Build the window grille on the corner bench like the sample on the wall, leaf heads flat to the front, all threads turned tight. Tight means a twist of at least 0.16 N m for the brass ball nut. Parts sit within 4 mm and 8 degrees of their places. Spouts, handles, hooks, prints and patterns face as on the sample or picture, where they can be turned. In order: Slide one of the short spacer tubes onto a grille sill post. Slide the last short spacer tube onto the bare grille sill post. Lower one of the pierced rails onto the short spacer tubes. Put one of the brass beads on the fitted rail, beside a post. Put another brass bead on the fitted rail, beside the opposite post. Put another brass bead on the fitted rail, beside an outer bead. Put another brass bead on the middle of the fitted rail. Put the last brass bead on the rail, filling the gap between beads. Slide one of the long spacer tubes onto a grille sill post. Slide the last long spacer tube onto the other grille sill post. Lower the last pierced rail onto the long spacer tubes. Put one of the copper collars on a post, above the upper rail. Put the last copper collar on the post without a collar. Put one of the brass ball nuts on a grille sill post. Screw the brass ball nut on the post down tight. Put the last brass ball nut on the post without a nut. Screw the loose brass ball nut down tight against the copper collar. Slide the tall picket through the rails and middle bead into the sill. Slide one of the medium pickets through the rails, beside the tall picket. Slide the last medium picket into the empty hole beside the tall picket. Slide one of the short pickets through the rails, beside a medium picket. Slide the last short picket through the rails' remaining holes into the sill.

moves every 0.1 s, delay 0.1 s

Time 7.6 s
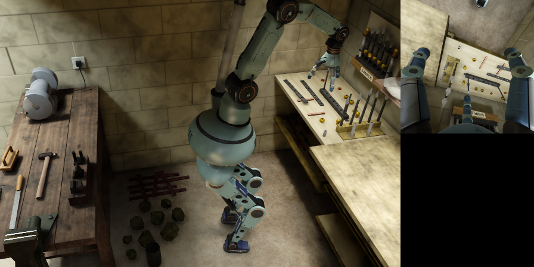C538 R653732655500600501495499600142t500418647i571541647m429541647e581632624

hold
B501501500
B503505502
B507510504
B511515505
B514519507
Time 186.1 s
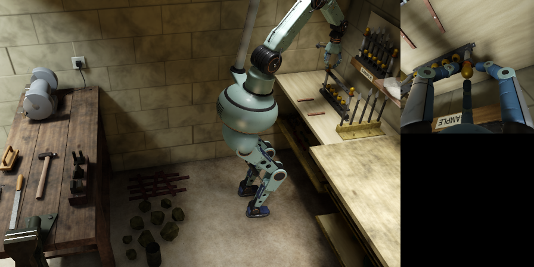C538 R692766758500600501552499585037t500474646i523513647m477513646e637651714

R500500500500457500500
R500500500500480500500
hold
hold
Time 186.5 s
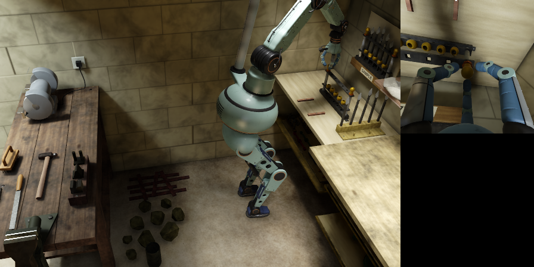C538 R692766758500600501516499599037t500474646i523513647m477513646e637651714

hold
hold
R500501500
hold
R500501500
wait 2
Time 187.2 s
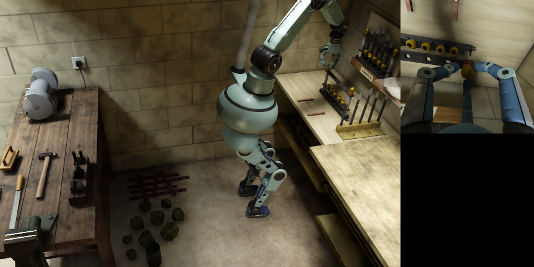C538 R692766758500600501516499599037t500474646i523513647m477513646e637651714

hold
Rt500511500i490494500m510494500
hold
Rt500511501i489494500m511494500
Rt500502498i495497497m505497497
Rt500510494i486492491m514492491
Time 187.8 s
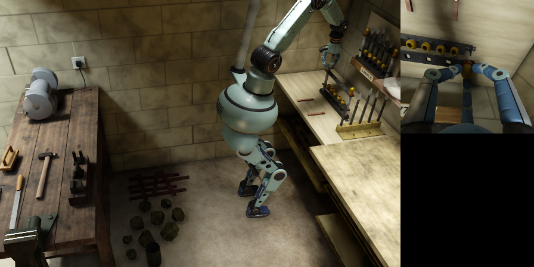C538 R692766758500600501516499599022t500482648i517509648m483510648e637651714

Rt500517489i478487484m522487484
R500500500500512500500t500518490i477487484m523487484
R500499500500534500500
R500499500500550500500
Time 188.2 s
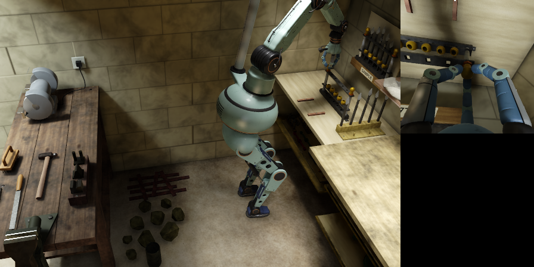C538 R692766758500600501529499596020t500482646i516508646m485510646e637651714

R499499500500556500500i476489485m520485486
R499499500500556500500t500515492i477492487m516485488
R500499501500556500500t500516491i474493485m517482486
R500499501501556500500i474494485m516480486
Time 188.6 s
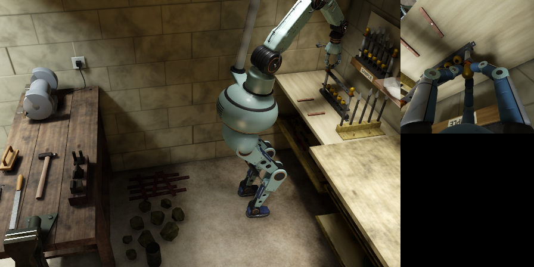C538 R692766757500600500590500545020t500483645i518505646m488513645e637651714

R500499501501557500500i473495485
R500499500500545500500i473497485m515478486
R501499500500522499500i473501486m513474486
Ri474503487m512471486
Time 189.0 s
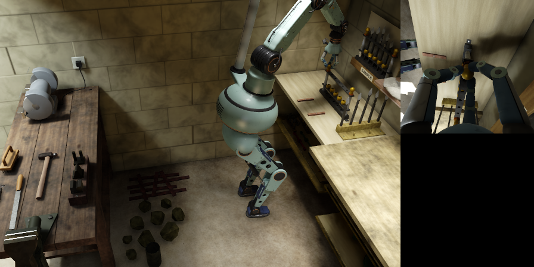C538 R692766758499600501597501477018t500484644i516501644m490516645e637651715

R500499498500501500500i475504488m511470485
Rt501516492i475505489m511469485
Rt501516492i474506489m511468484
R500499498500509500500
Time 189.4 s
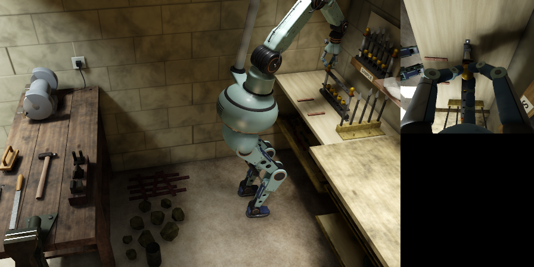C538 R692766758499600501597501475018t500484645i516501644m490516645e637651714

R500500498500523500500t501516491i474508488m510468484
R500500499500525500500
R500500499499515500500t501516491i473509488
hold
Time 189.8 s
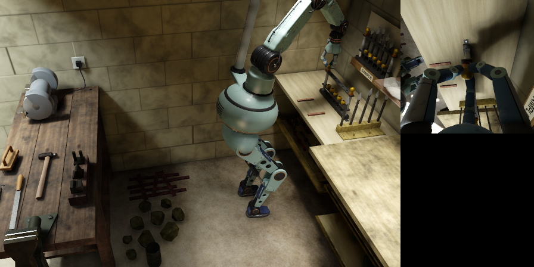C538 R692766758499600501587501451018t500483645i515501644m489515645e637651715

hold
hold
Rt501508496i487501495m509485493
Rt500499500i500499500m501500500
Rt500498500i502501500m498501500
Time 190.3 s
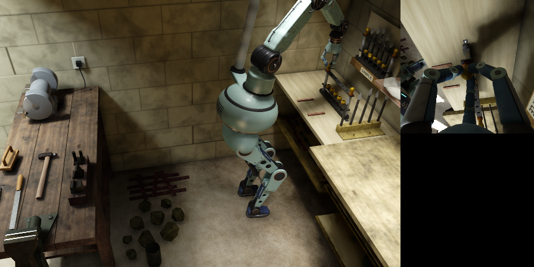C538 R692766758500600500586501449018t500483645i515501644m489516645e637651715

R499500498t500496500i503503500m496501500
R499500498500500500500
R500501499
Rt500501500i500502500
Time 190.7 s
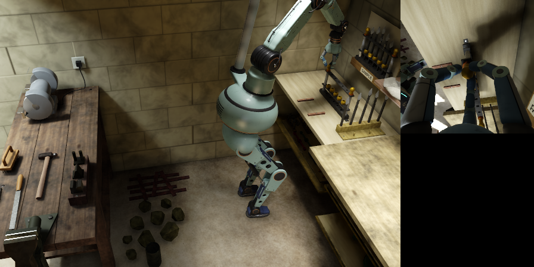C538 R692766758500600500586501449026t500479645i520502644m486517645e637651714

R500500500t500501500i499502500
R500496500
R500490500
R500484499
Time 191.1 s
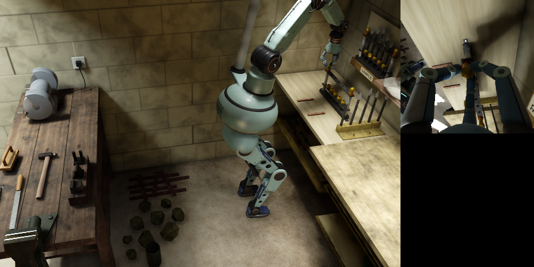C538 R692765757499600500586501449026t500480645i519504644m486517645e637650714

R501480497500499500500t500498501i502503501m497499501
R503478488500497500500t500497501i502505501m495497501
R507474476500493499500t500496501i503506502m494497501
R510473465500490499500t500497501i502505502m495497501
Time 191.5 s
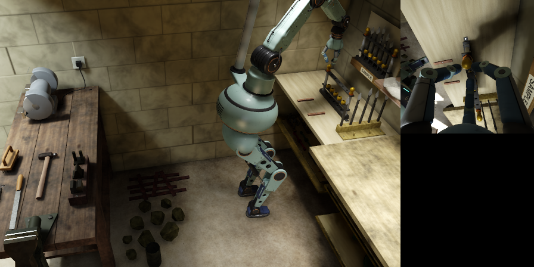C538 R693756754500600501588500452029t500478645i520508645m482515646e633645709

R511475458500489499500
R512478453500489500500i501502501
R513481452499488500500
R514485450499488499500i500501500
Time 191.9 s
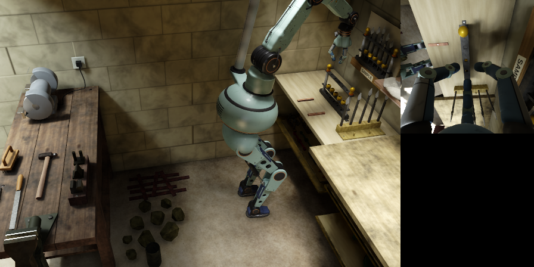C538 R698746735501600502594500467034t500475646i522512647m479513647e629640699

R514489449499488499500
R514493448499488499500
R514495448499488499500
R513497449499488499500
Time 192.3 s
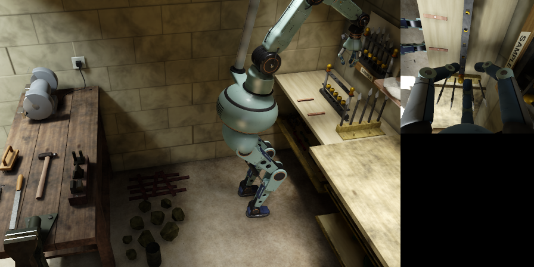C538 R704741713503600502599498485034t500475646i522512647m479513647e628638691

R513498449499489499500
R514498447499489499500
R514498448499490499500
R514499449499490499500
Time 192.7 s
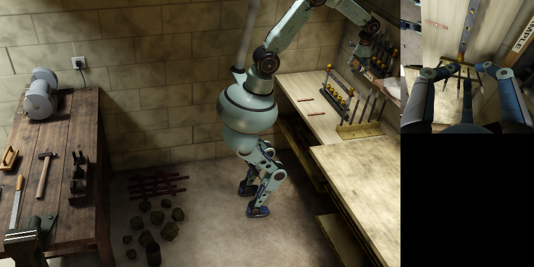C538 R710740691504600502600496502034t500475646i522512647m479513647e631639685

R514500450499490499500
R513501454499491499500
R510502463499493500500
R507503473499495500500
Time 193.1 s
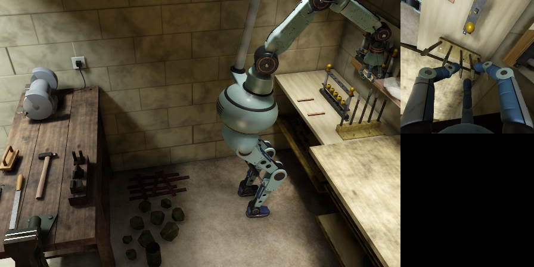C538 R716740670505600502599495515034t500475646i522512647m479513647e635642678

R505504483
R503504492500499499500
hold
hold
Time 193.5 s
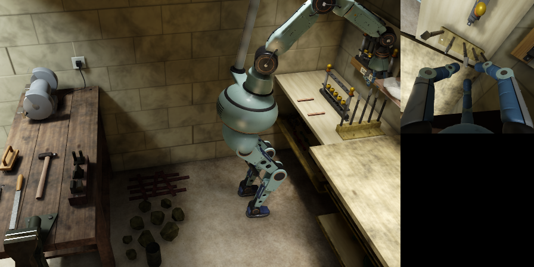C538 R718742664506600502598494519034t500475646i522512647m479513647e637643676

hold
hold
R500507500t500503500i497498500m503498500
R501514500t500505498i493496497m506496497
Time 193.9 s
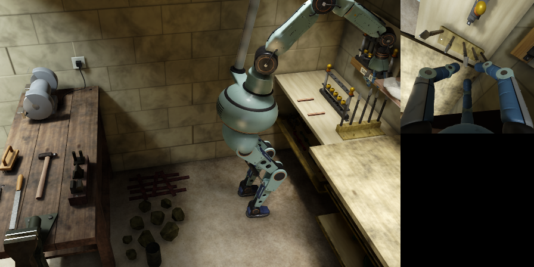C538 R718742664506600502598494519034t500475646i522512647m479513647e637643676

R501522500t500503500i497499500m502498500
R501525501t500506498i492496497m508495497
R501521501t500500501i501501501m499501501
R501513500t500505498i492496497m507496497
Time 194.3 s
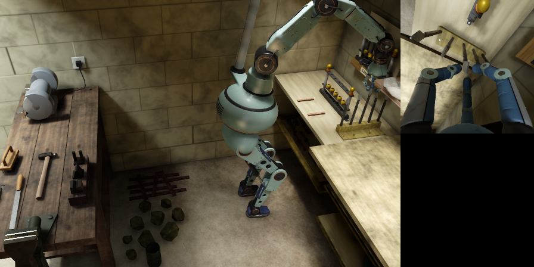C538 R719751664505600502598494519020t500481645i515509645m485509645e641646676

R500507500t500497502i504502502m496502502
R500502500
hold
hold
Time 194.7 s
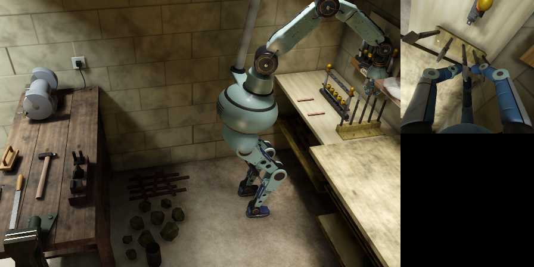C538 R719754664506600502598494519025t500479647i517510646m483510646e642647676

Rt500506500i496498500m504498500
hold
Rt500506500i495497500
Rt500506500i495497500m504497500
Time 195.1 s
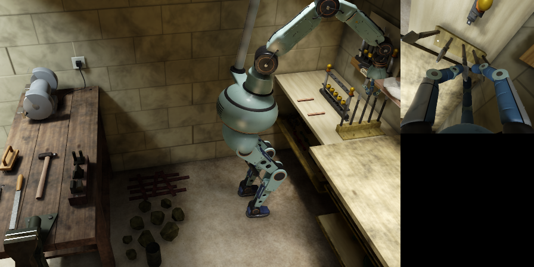C538 R719754664506600502598494519017t500484647i514508647m485509647e642647676

Rt500506500i495497500m504498500
Rt500506500i495497500m504498500
Rt500504498i496497498m504498498
Rt500510494i488492492m512493493
R500501500499500501500t500515490i481488486m519488487
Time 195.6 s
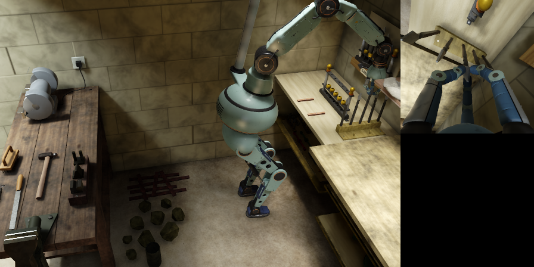C538 R719754664506600502598494519010t500488648i511507647m488508647e642647676

R500500500t500518489i480487485m519487486
R500499500500500500500i483487487m515487488
R500497500i485487488m514487489
R500494500t500517491
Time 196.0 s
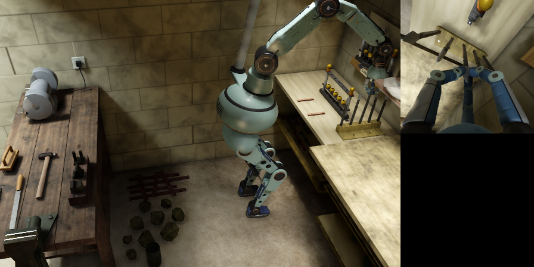C538 R719754664505600501598495519005t500489646i507507645m493507645e642647676

R500489500i486486489m513487490
R500484500
R500478500
R499474502
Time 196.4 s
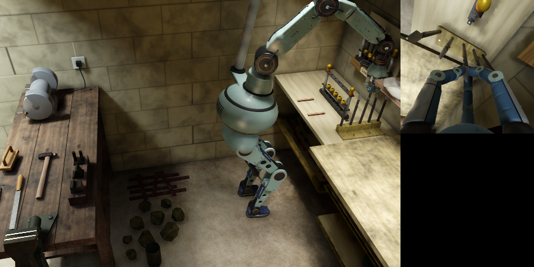C538 R719749664505600501598495519005t500489647i507506645m492507645e639645676

R498471512500500499500t500518490i486486489m512486490
R497468523
R495466531500499498500i487485489
R494466536501500498500
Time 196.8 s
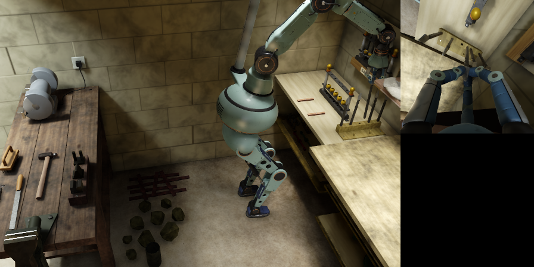C538 R718736671506600501598494519005t500488647i507506645m492506645e632640680

R494465540501500498500
R493464543501500498500t500519489i489485489m511486490
R493464544
R492465543
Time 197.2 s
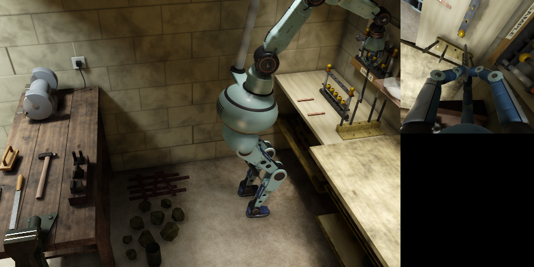C538 R715721688510600502598490519005t500488647i507506645m492506645e624635685

R492466544500499500500
R491469546500499501500
R491477546500500502500i490485490m510486491
R491486546500500503500
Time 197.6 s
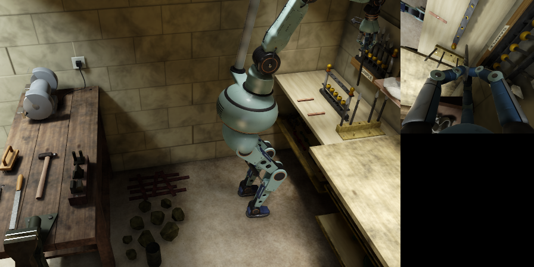C538 R711707708509600502598491520004t500488647i507506645m492505645e621634690

R492498541
R492507533501499502500
R494511522t500520488i491485491m509486491
R497510512500500501500
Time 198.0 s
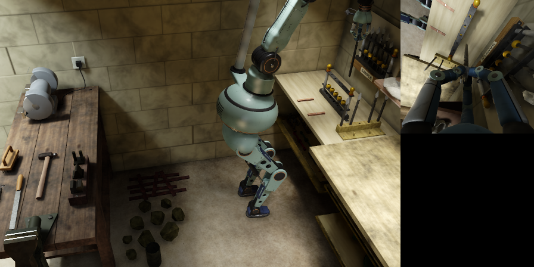C538 R707707724505600502598494521005t500488647i507506645m492505645e622635694

R499507505
R499504502
R499501500501500500500i492484491m508486492
hold
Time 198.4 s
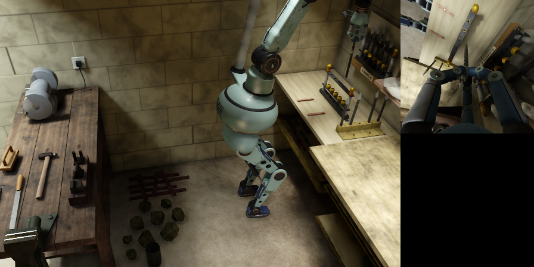C538 R706710726505600501598495521005t500488647i507505645m492505645e623635694

hold
hold
R499500500t500521487i493484491
R496501499
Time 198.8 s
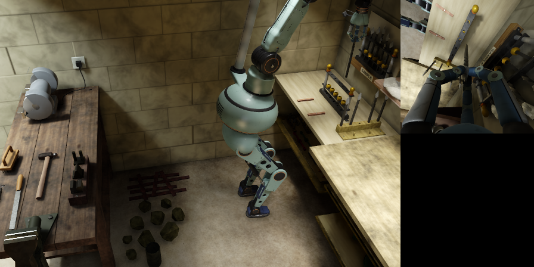C538 R706710726505600502598495520005t500488647i507505645m492505645e623635694

R492502498i493484492m507486493
R488503497
R485504496
R484505496
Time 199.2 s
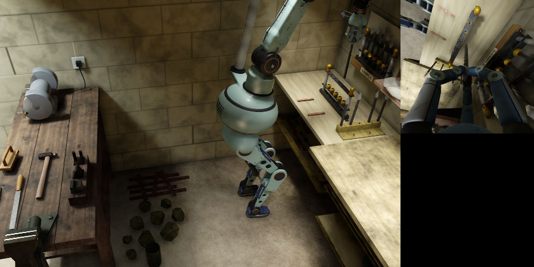C538 R703712725505600502598495520005t500488647i507505645m492505645e619633693

R486508497
R491510498
R496510499
R500508499
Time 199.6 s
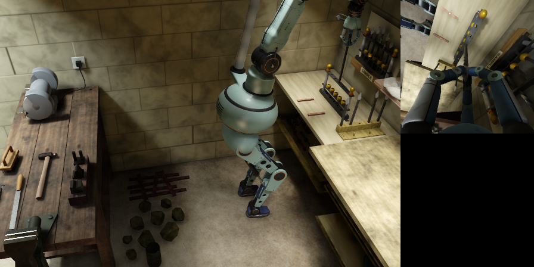C538 R698716724505600502598495520005t500488647i507505645m492505645e616632692

R500506499
R500503500
hold
hold
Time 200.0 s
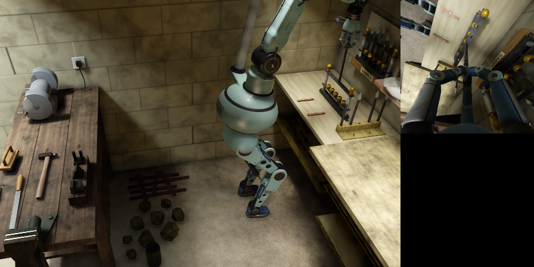C538 R698718724505600502598495520005t500488647i507505645m492505645e617632692

hold
R500506500
R502515501
R504526502
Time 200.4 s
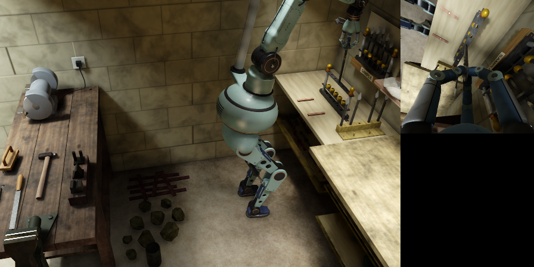C538 R698721724505600502598495520005t500488647i507505645m492505645e618633692

R505533502
R504531501
R502524501
R500520501
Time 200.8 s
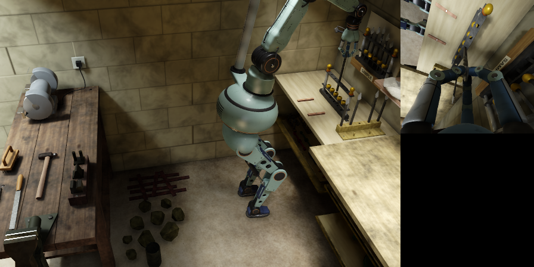C538 R700734725504600502598495520005t500488647i507505645m492505645e623636694

R500519500
R500520500
R500522500t500522486i493485492m506486493
R500527500
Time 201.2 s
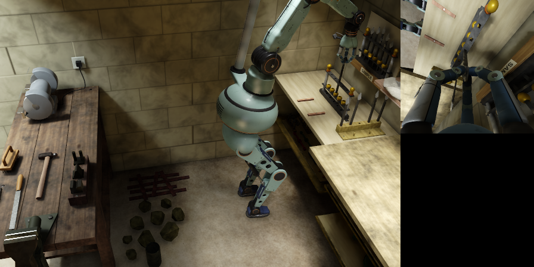C538 R700744725505600502598495520005t500488647i507505645m492505645e627638696

R500529500
R500523500
R499515500
R500506500
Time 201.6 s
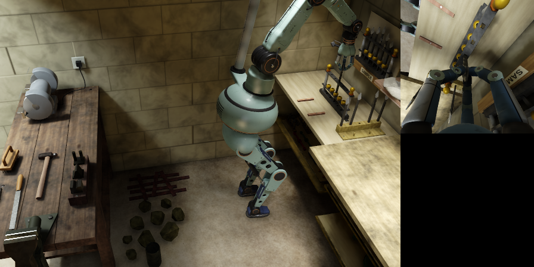C538 R700754725505600502598495520005t500488646i507505645m492505645e631640697

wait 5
R500501500t500515492i494493496m506493496
Rt500504498i499498499m501498499
Rt500498500i501501500m499501500
Rt500496500i504501500m496501500
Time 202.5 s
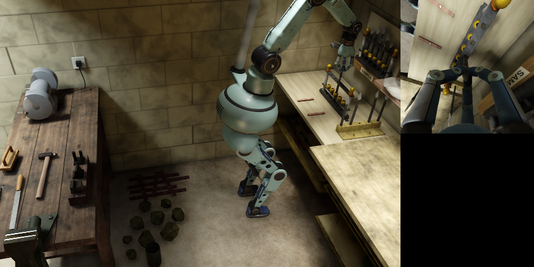C538 R700754725505600502598495520007t500486647i508506645m492506645e631641697

Rt500494500i507503500m493503500
Rt500492500i511504501m490504501
Rt500494500i508504501m493503501
Rt500498500i505502501m496502501
